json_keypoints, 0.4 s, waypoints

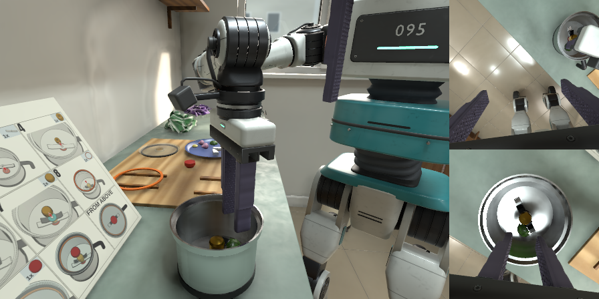R 512 -132 98, 0 0 -100, -46 -89 0, 42. L 466 45 301, 0 0 -100, 0 -100 0, 128. Base. Camera 786 82 334, -71 -62 -33, -66 75 1
{"right": {"points": [511.8, -132.3, 218.0, 526.1, -104.9, 98.0, 497.5, -159.5, 98.0]}, "left": {"points": [465.5, 44.7, 421.3, 465.5, -29.2, 301.3, 465.5, 118.8, 301.3]}, "base": [0.0, 0.0, 0.000]}

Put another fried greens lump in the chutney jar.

{"right": {"points": [490.3, -200.7, 250.5, 505.0, -173.4, 130.6, 476.4, -228.0, 130.5]}, "left": {"points": [465.2, 45.6, 421.6, 465.2, -28.4, 301.6, 465.1, 119.6, 301.6]}, "base": [0.1, 0.0, 0.000]}
